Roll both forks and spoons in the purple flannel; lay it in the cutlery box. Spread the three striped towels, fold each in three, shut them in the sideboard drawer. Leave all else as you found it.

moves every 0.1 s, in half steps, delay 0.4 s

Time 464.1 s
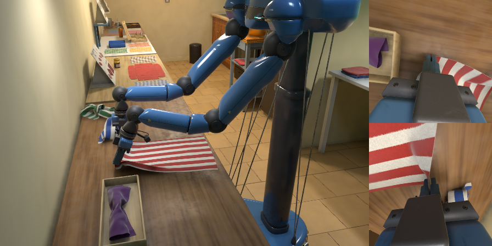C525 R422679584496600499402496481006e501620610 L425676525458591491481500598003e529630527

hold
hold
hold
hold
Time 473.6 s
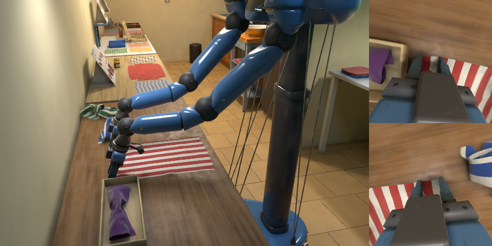C525 R410686574463593492481500598042e504615607 L421686515463593493481500598043e520615523

R500502497
R501502496 L499504504
R502502494500500500505 L500504507501500498496
R502502491500500500505 L498504509501500498496
R502502491500500500505 L498504509500500500496
R500502493500500500505 L500504507500500500496
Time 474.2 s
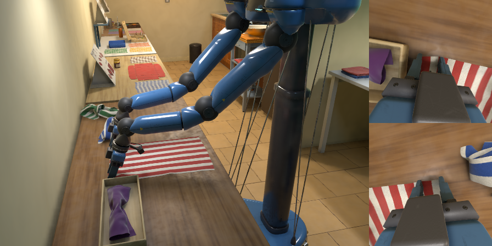C525 R410686573463592492481500598038e504615607 L420686515463593493481500598039e520615523

R500502493500500500505 L500504507500500500496
R500502493500500500505 L499504504500500500496
R501502496500500500505 L500504503501500498496
R500502497500500500505 L500504503501500498496
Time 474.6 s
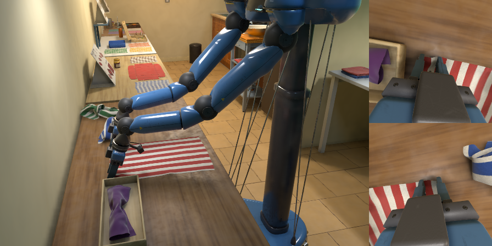C525 R410686572463592493481500598031e504614606 L420686517463593493481500598032e520614524

R498502499500500500505 L502504501500500500496
R500502500500500500505 L500504500500500500496
R500502500500500500505 L500504500500500500496
R500502500501500498505 L501504498500500500496
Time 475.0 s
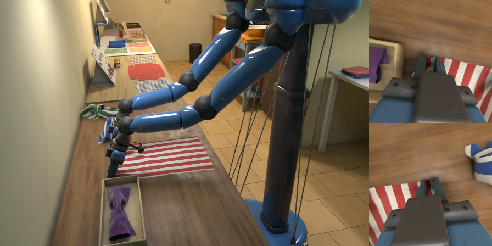C525 R410686571462592493481500598021e504614606 L420686518463593493481500598024e519614524

R500502500501500498505 L503504500501500498496
R500502500500500500505 L501504498501500498496
R500502500500500500505 L500504500500500500497
R500502500500500500505 L501504498498500499497
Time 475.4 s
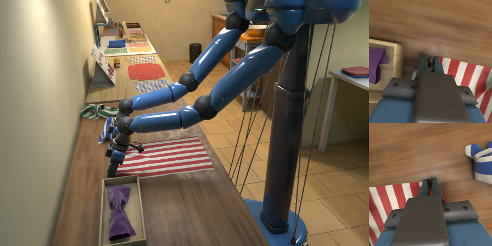C525 R410686571462592493481500598012e504614606 L420686518463593493481500598016e519614524

L501504498
R499502502500498500505 L501504498500498500497
hold
hold
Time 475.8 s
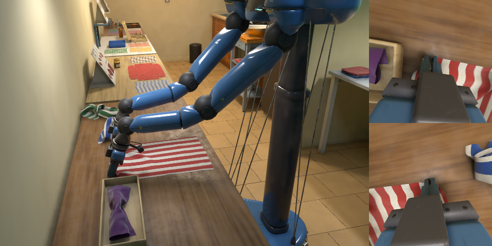C525 R410686571463592493481500598004e504614606 L420686518463593493481499598009e520614524

hold
R499502502501500498490
R500498503500500500500 L502498497
R502490504 L506492499
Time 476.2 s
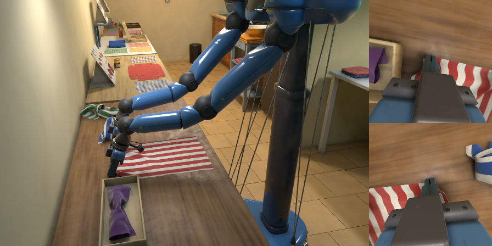C525 R410686570463592492480500598003e504614606 L420686519463593493480499598003e520614524

R504478505500500503500 L508478503498500503500
R505466506501500506500 L511466506498500506500
R512458507500500507500 L516458505498500506500
R518454506498500509500 L522456504497500508500
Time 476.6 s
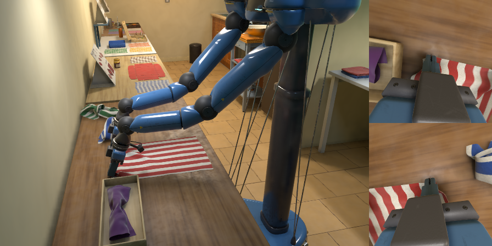C525 R411685570463592492480501598002e504614606 L420685519463593493480499598003e520614524

R524456508500500510500 L526456505497500510500
R527456508499500512500 L529456504497500510500
R532460507499500512500 L532460504497500510500
R536464509499500512500 L536464505496500512500
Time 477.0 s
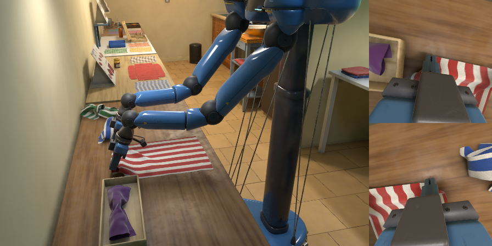C525 R413678571459591491481501598002e509619608 L423678520459591493480499598003e526620525

R537470510499500512500 L539470504496500512500
R540476510499500512500 L541474506496498512500
R543480510499500512500 L542478507496498512500
R544480511498500513500 L547480508496500512500
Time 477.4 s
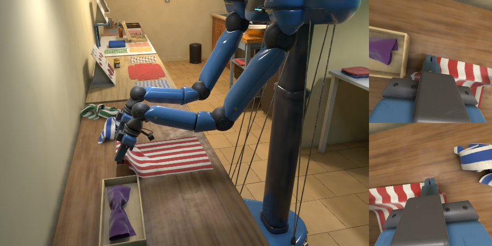C525 R420668573450586490481500598002e522628612 L430668522450586491481499598003e539629526

R544484511498500513500 L547482508496500512500
R547488510499500512500 L548486509498500513500
R547492510499500512500 L548492509498500513500
R547498510498500513500 L548498506496498512500
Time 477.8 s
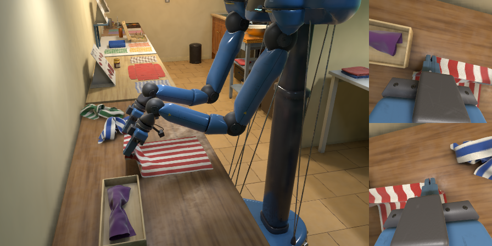C525 R429663575443582489481500598002e530633615 L439663523444582489481500598003e548633527

R547504510498500513500 L548502506496498512500
R547508510499500512500 L548506509497500510500
R544512511499500512500 L547510508497500510500
R544514511499500512500 L546514509498500513500
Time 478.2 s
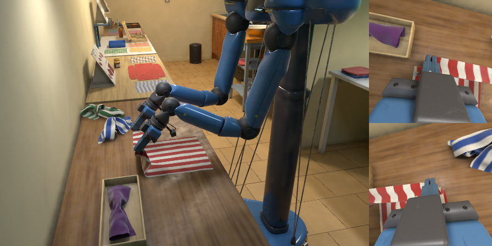C525 R439661577436576487481500598002e543638620 L449661526436576488481500598003e562638527

R544516511499500512500 L546516509498500513500
R543518510498500513500 L544518508496500512500
R541522508498500513500 L542520507496500512500
R541524508499500512500 L542524507499500512500
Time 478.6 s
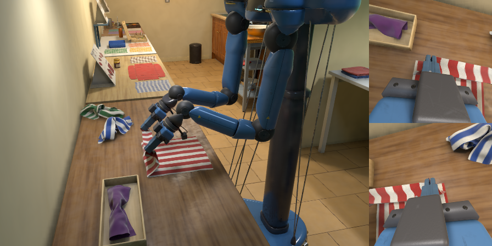C525 R451663579429568486481500598002e559641629 L461663528429569486481500598003e580641526

R540528507497500510500 L540528507499500512500
R537532508497500510500 L536530505496500512500
R531532508499500512500 L532530504496498512500
R525528506499500512500 L526526505497500510500
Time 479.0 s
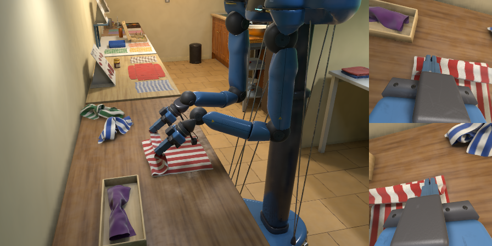C525 R459667581423562485481500598002e568641635 L469667529423563485481500598003e591640524

R518520503 L518518503498500506500
R509512502500500503500 L510512500499498504500
R503508502 L503506500
L501502498500500500500
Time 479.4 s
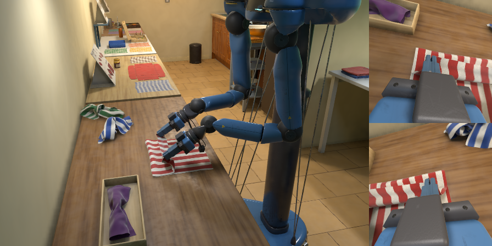C525 R467673582418555484481500598002e576639642 L477673531418555484481500598003e602639521

R499502502500500500500
R500500500
L500500500
hold
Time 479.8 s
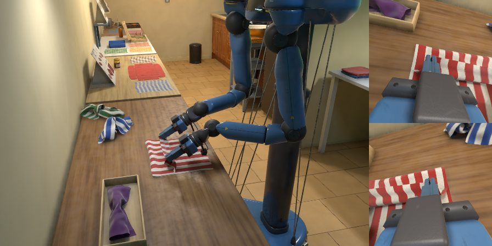C525 R469675583417553484481500598002e578639644 L479676531417553484481500598003e605638520

R499500502
R497496500 L498496499
R494492501 L497492498
R490484500 L492484497
R487478498 L486476495
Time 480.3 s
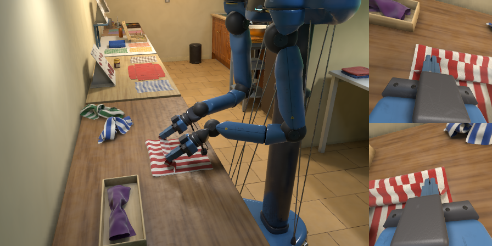C525 R469676583417553483480500598002e578639644 L479676531417553484481500598003e605638520

R482474497 L479474494
R478472496 L476474495
R472474497 L475474494
R471478496 L470476493
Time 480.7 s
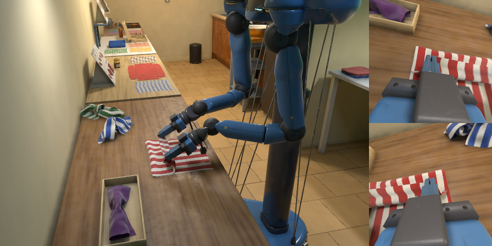C525 R467673582417553483481500598002e578639643 L478673531417553484481500598003e604638520

R469480494 L469480492
R466482495 L466482492
R465484494 L466486492
R465488494 L464490491
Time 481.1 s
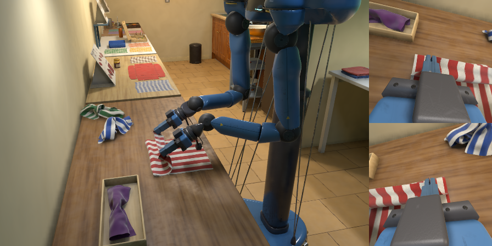C525 R462667581417553483480500598002e575640640 L472667530417553484481499598003e600639522

R460496493500500503500 L463494490499500502500
R459502492 L462500491498500503500
R465506494499500504500 L464506491499498504500
R474510495500500507500 L472510494498498506500
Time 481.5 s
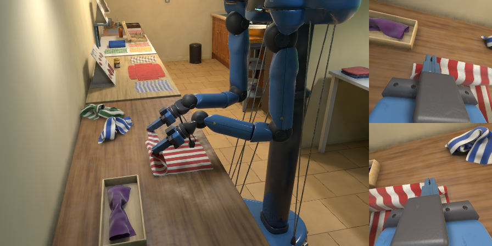C525 R453663580417553483480500598002e568641635 L463664528417553484481499598003e591640524

R488518499498500509500 L490520497497500508500
R503528502498500509500 L504528501497500510500
R518530503499500512500 L516530502499500512500
R524528505499500512500 L522528504497500510500
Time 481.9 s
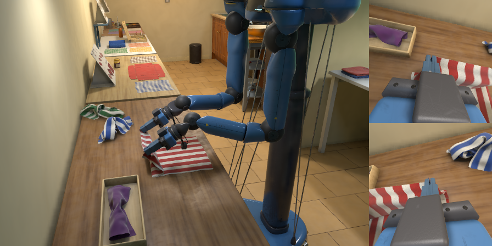C525 R445665578415550483480500598002e563641631 L455665527415550483480500598003e584641525

R528524506498500509500 L529522504497500510500
R531518506498500509500 L534518505498500509500
R531512506500500507500 L531512506498500506500
R528508506501500506500 L528508506499500504500
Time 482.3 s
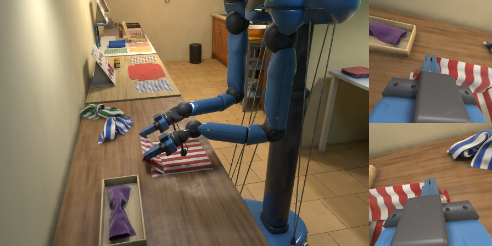C525 R447670578412543482480500598002e565641632 L457670527412544483481500598003e587641525

R521506506 L520504503
R512502504 L512504501499500502500
R506502502 L506502502
hold
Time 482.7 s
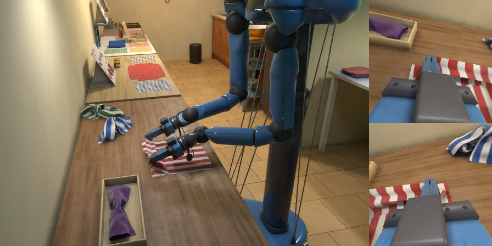C525 R453673580409538482480500598002e570640636 L463673528409539483481500598003e594640524

L501500498
hold
R499498502
R497494500 L498494499501498498500
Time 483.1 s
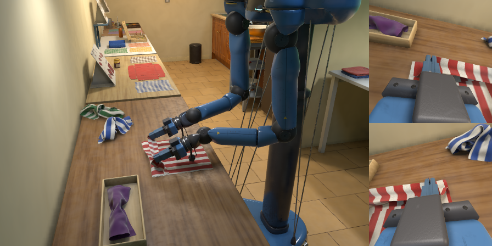C525 R456674580409537482480500598002e572640638 L466674529409538483481500598003e597640523

R496486499500500497500 L494486498501498496500
R488476499502502491500 L488476496500500493500
R481466498503502490500 L480466493503500490500
R475464496504500488500 L473462492502498487500
R468464496505500484500 L466464492502498484500
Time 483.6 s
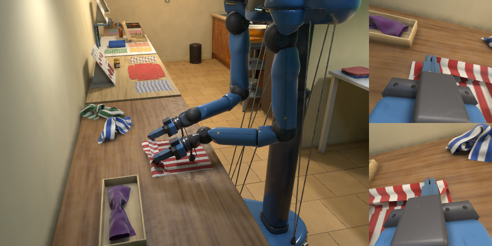C525 R455673580409537482480500598002e572640638 L466674529409538482481500598003e596640523

R462470494504500481500 L459470492503500482500
R457478490504500481500 L456476489503500482500
R452480491505500484500 L451480488503500482500
R447482490505500484500 L448482489504500481500
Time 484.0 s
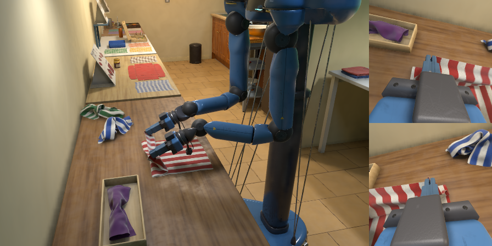C525 R452667579412544483481500598002e569640635 L462667528412545483480500598003e592640524

R447488490504500481500 L447488488504500481500
R447494490504500481500 L447494488503498482500
R447502490504500481500 L450502487502498481500
R449510492506500479500 L450508487503500480500
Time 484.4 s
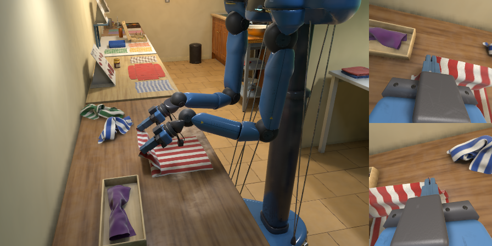C525 R442661577419556484480500598002e557640628 L452662526419557485481500598003e578641526

R449518492506500479500 L451516488504500478500
R452524491506500479500 L451524488504500478500
R453528492504502481500 L454528488504500481500
R455532494504502481500 L456530489504500481500
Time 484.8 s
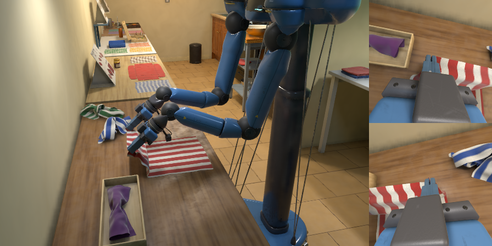C525 R429661575430569485480500598002e538636618 L439661523430570486481500598003e556636527

R459534492504500481500 L460534490503498480500
R462534494506500482500 L462536491502498481500
R466536495505500484500 L466536492502500484500
R474534495504500485500 L473532492502500487500
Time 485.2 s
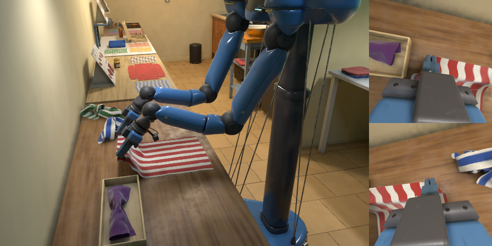C525 R419665573440579488481500598002e526631614 L429665521440579489481499598003e543631526

R482524497503500490500 L484522495503500490500
R490512500 L492514497
R497506500501500498500
R502502501 L501500498498498499500
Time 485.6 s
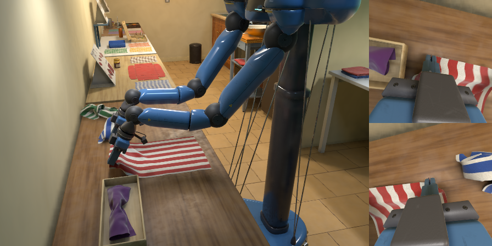C525 R411673571452587490481500598002e512622609 L420673520452587491481500598003e528622525

L501500498
L500502500500500500500
hold
L501500498
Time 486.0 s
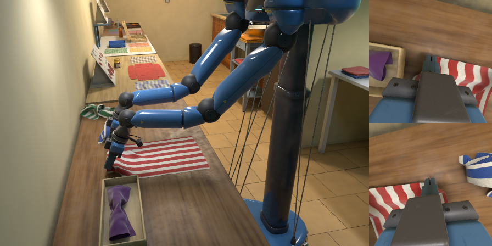C525 R408677571457590491481500598002e507617607 L417677519457590492481499598003e523617525

hold
R503494502500500503500 L504494501498500503500
R506488502499500504500 L507488500498500506500
R512480504498500509500 L513480502497500508500
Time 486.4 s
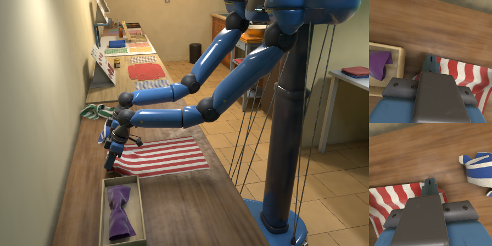C525 R408677571457590491481500598002e506617607 L417677519457590492481499598003e522617525

R518470506498500513500 L519470502496500512500
R525464506498500516500 L528464503495500516500
R532464507498500519500 L534462505496500519500
R536464509497500520500 L540464507496498519500
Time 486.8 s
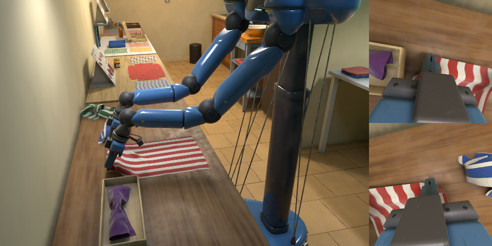C525 R408675571456589491481501598002e508618608 L418676519455589492481499598003e524618525

R539466512497500520500 L543468510496498519500
R543472512497500520500 L544472511494500521500
R545478514497500520500 L544476511494500521500
R546486512496502522500 L547484510494500521500
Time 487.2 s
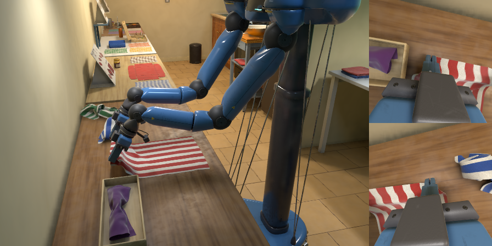C525 R413668572446583489480501598002e518626611 L423668520446583490481500598003e535626526

R546494512496502522500 L550494510494498521500
R548500513497500520500 L550502510496498522500
R548506513497500520500 L550506510496500522500
R546510512497500520500 L549508512496500519500
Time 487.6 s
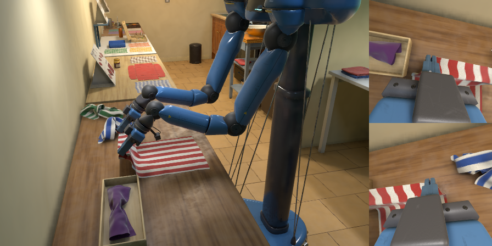C525 R424661574432572486480500598002e536635618 L434661523433573487481500598003e554636527

R543514512497500520500 L546512512496500519500
R540522513497500520500 L541520508494500521500
R536528512496500519500 L538528509496500519500
R534532511496500519500 L538534509496498519500
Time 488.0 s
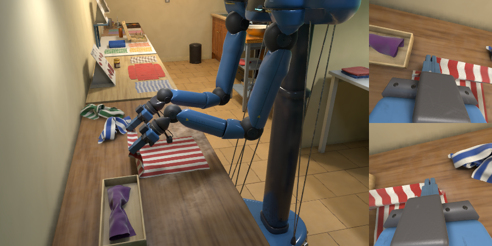C525 R433661576423562485481500598002e547639623 L444662525423562485481499598003e567639527

R534536511497500518500 L537534510497498518500
R533532510498500516500 L534530511496500515500
R528526509499500512500 L530526507496502512500
R519518504498500509500 L522518504498500509500
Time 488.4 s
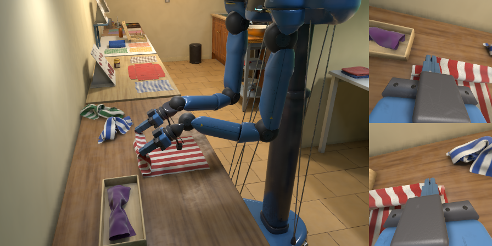C525 R442666579414548483481500598002e563641631 L454667528414549483481500598003e585641525

R512512504 L515510504498500506500
hold
hold
hold
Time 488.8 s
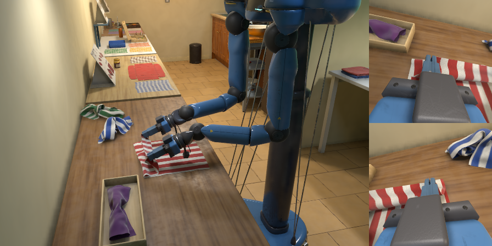C525 R448672581410539482480500598002e568641634 L460672529410540482481500598003e591640524

hold
hold
hold
hold
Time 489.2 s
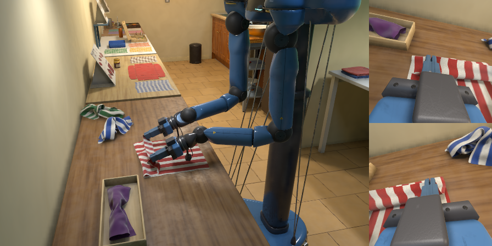C525 R450674581409537482480500598002e569640635 L462674530409538482481500598003e593640524

R502500501502500501540 L500500500500500500539
hold
R500500500500500500500
R499500502
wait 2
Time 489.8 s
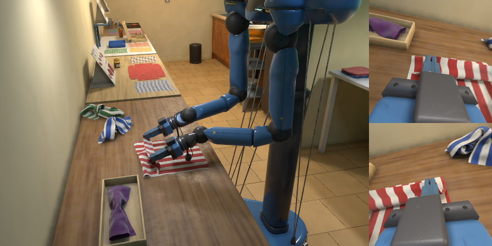C525 R450674581409537482480500598002e569640636 L462674530409538483481500598003e593640524

hold
hold
hold
R503498500 L503498500
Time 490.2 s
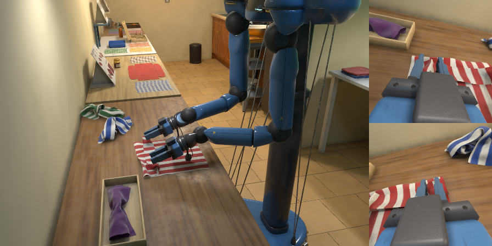C525 R450674581409537482480500598028e569640635 L462674530409538482481500598041e593640524

R507498500 L507498500
R510498503 L510498503
R515496504 L515498504
R521496506500500497500 L523496502502500497500
R527494510502500494500 L530494500502498494500
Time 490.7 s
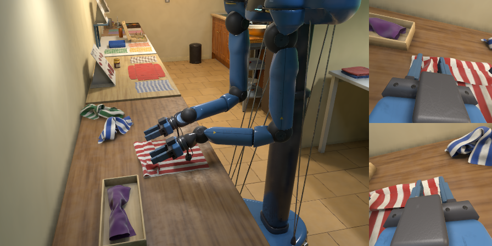C525 R451674581409537482480500598042e570640636 L462674530409538482481500598042e593640523

R536488515502500491500 L539488502502500491500
R541482516501500488500 L543484502501500488500
R538480513504500481500 L540480503504498481500
R533478510508500473500 L535478504505500474500
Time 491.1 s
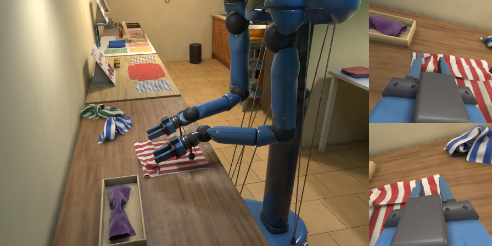C525 R455673583410539482480500598042e573640638 L467673530410540482480500598042e597640522

R526476505506500472500 L526476505506500472500
R520478503505500476500 L519478504505500476500
R512482501505500484500 L512482504503500482500
R507488500502500491500 L506488502503500490500
